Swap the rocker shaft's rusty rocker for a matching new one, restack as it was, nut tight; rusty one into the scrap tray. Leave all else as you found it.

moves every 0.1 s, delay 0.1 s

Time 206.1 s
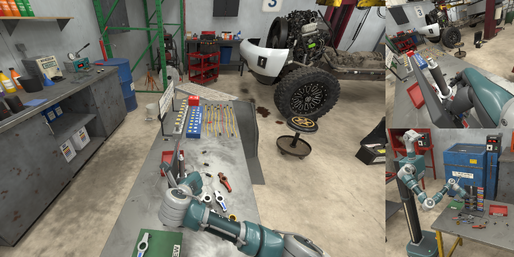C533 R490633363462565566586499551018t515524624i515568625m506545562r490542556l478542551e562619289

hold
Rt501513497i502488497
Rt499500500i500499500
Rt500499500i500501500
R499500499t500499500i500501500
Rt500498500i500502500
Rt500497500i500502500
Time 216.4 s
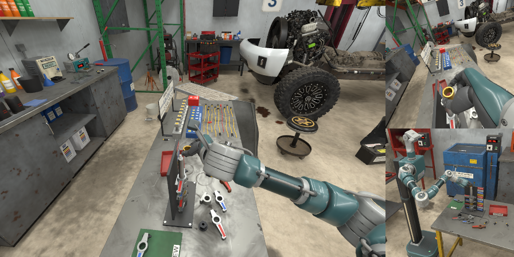C533 R491598364435565539550498587014t516527624i516567625m507545562r490543556l478542551e586587297

R491515499
R498518498
R499520498
R499526499
R499534499e502515492
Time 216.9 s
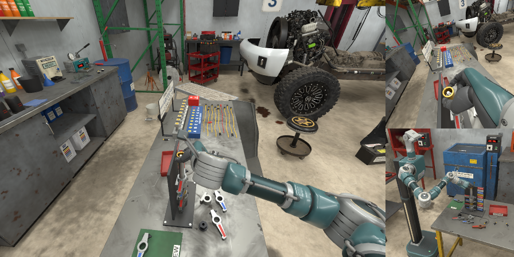C533 R488609364435565539550498587014t516527624i516567625m507545562r490543556l478542551e584593296

R499540499e501516491
R500540499e500517490
R499531499
R499519499
R499509499
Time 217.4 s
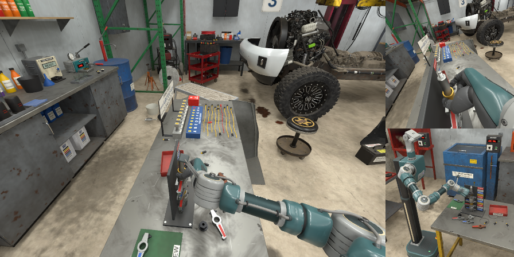C533 R488626364435565539550498587014t516527624i516567625m507545562r490543556l478542551e584601291

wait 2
Rt501508499i501491498
Rt499500500i500499500
Rt500499500i500501500
Rt500499500i500502500
Rt500499500i500502500
R499500499t500498500i500503500
Rt500494500i500505500m500499504r500498503l501499503
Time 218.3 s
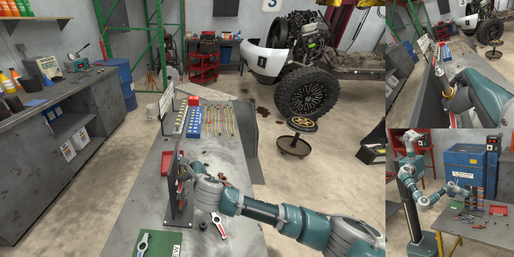C533 R489627364435565539550498587018t516524624i516570626m507545562r490543556l478542551e584601291

Rt499494500m500498507r500499503l500499503
Ri499503500m500499508r500498506l501498506
Rm500500507r500500504
R502498497r500500503l500500503
R508497493m499500503r500500502l500500502
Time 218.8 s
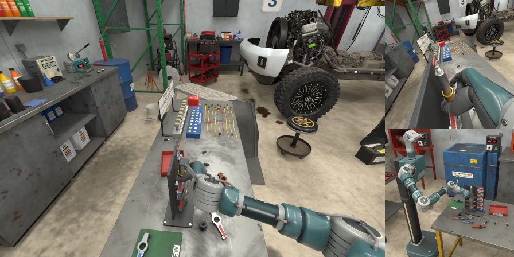C533 R489627364435565539550498587026t515518624i515575626m507544572r490541562l479539557e584601291

R519497491r500500502
R531496492r500500502l501499502e528489484
R539501496r500500502l501500501e532488479
R542510501500502500500l501500501e529492477
R541522502500505500500r500499501e522499476
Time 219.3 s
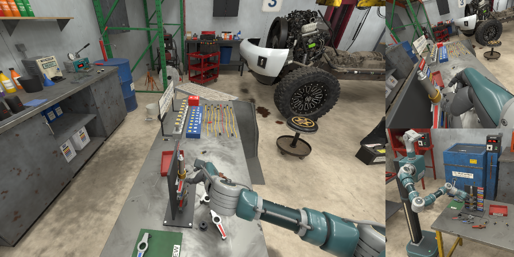C533 R506628362435565540551498586026t515518624i515575626m506544574r490541565l479539559e597597282

R536531501500507500500e515505478
R532537499500508500500e510509480
R530539498500508501500
R531539499500508501500
R531539499499508500500
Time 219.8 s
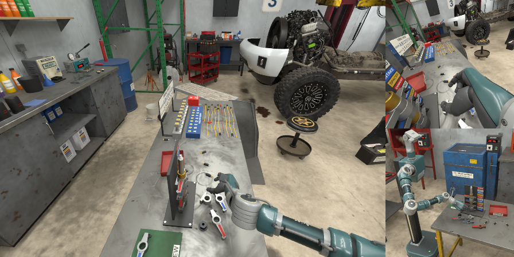C533 R525647362441564548562499578026t515518624i515575626m506544574r490540566l479539559e602602271

R528539498499508500500e501511487
R523538498500507500500e498511490
R515533499500504500500
R506524499500502500500
R501514499
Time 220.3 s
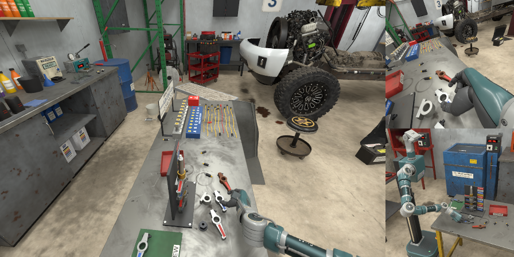C533 R535665362445565553569500572026t515518624i515575626m506544574r490540566l479539559e601608266

hold
hold
hold
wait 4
R499499500
hold
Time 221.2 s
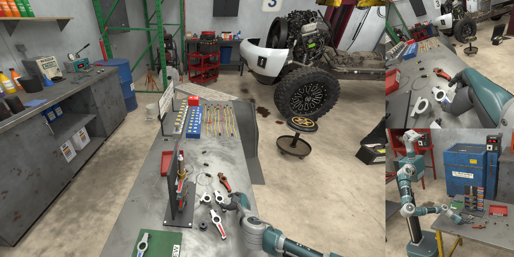C533 R535667362445565553570500572026t515518624i515575626m506544574r490540566l479539559e601609266

hold
hold
R497503501t500499500i500502500
R494507504500501500500
R491511507
R489514509501502500500t500499500
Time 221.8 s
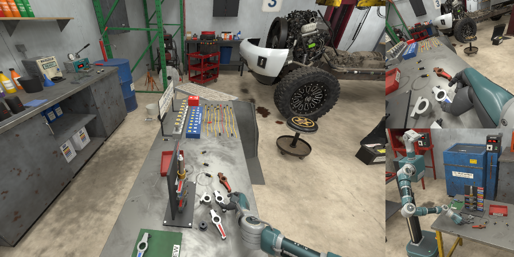C533 R534669364446565554570500571028t515518624i515576626m506544574r490540566l479539559e598611267

R490513507
R493509504
R497504502500500500500
hold
hold
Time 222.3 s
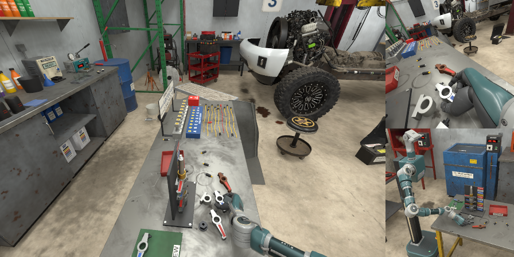C533 R531674367446564555571500570028t515517624i515577626m506544574r490540566l479539559e593615269

hold
Rt500505500i500495500
hold
Rt500505500i500495500
Rt500504500i500494500
Rt500499500i500494500
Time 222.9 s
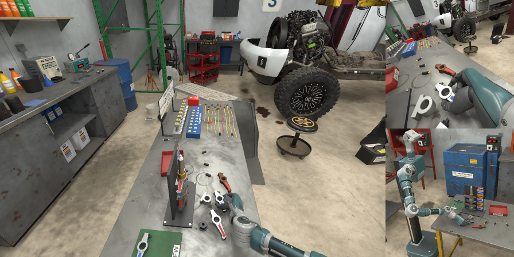C533 R531674367446564555571500570021t515522625i515571626m506544574r490540566l479539559e593615269

Rt500499500i500494500
Rt500506499i500495499
Rt501516497i502486496m500500498r500500498l500500498
Rt502525493i503477492m501500497r500500497
Rt502526492i503475491l501500497
R499495499t503527492i504474491m500500497r500500497e503495503
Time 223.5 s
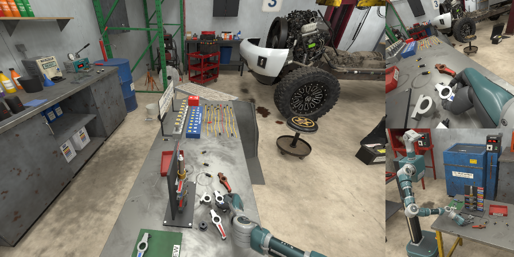C533 R531674367446564555571500570017t515523624i515567625m507544571r490540563l479539557e593615269

R500489499t503526492m500500497r500500497l501501498
R499476500m500500497l500500498
R497463499m500500497r500500497l500500498
R492453497500502500500e510484506
R487448495500504500500m500500497r500501497l500501498e506485510
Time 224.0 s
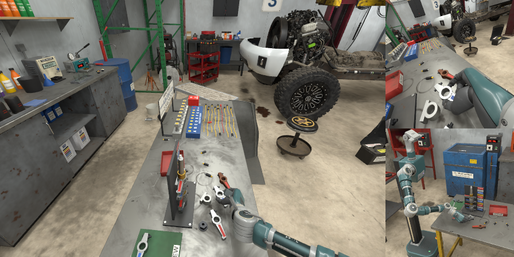C533 R530660367447564555572500569017t513524624i517568626m506544567r490540559l479539554e597609270

R482447494500504500500e501488512
R480447495500505500500t506526492m500500497r500501498l500501498e497490514
R480447495500505500500e493492516
R480447494501505500500e491492518
R480448494501505501500m500501499r500501499l500501499e488492521
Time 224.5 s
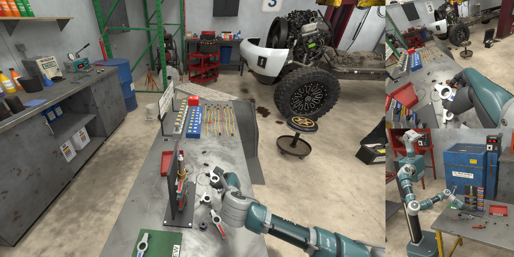C533 R521633364452564560578500563017t514524624i517568626m506544563r490541557l478541552e595604278

R480447494500505501500e484491523
R480448494500505500500e481490525
R479448494500505500500e478489527
R476452494500505500500e474490528
R472457494500504500500e468488529
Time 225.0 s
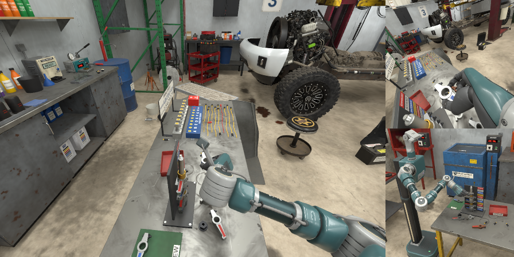C533 R510606362458564564584500555018t514524624i517568626m506545563r490542556l478542551e584599292

R471468495500503500500t506526492r499501499e469489525
R476480496
R484491498
hold
hold
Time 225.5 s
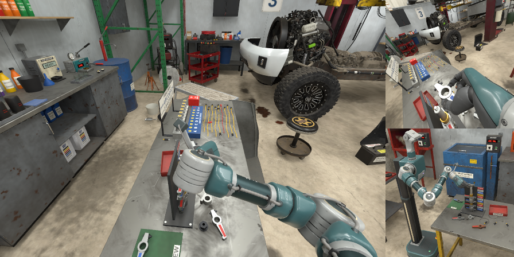C533 R501596360460564565585500553018t516524624i517567626m506545563r490543556l478542551e573596300

hold
hold
R498499498
hold
hold
hold
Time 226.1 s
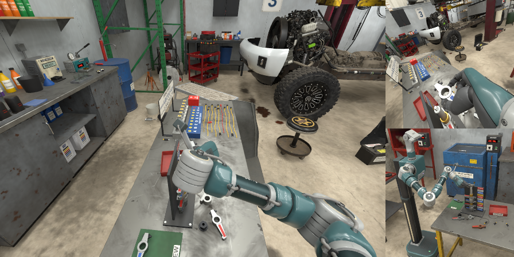C533 R501596360460564565585500553018t516524624i517567626m506545563r490543556l478542551e573596300

R490500500500501499500
R481502502500501498500
R473504503500502497500
R474507503501502497500
R483512501500501498500e486503503
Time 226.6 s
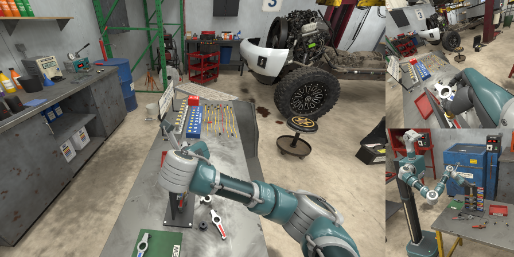C533 R492599362464566566586497551018t516524624i517567626m506545563r490543556l478542551e563597304

R494517499e498505498
R500520498e503508495
R500523498e503510494
R499530499e503513492
R499536499e503516490
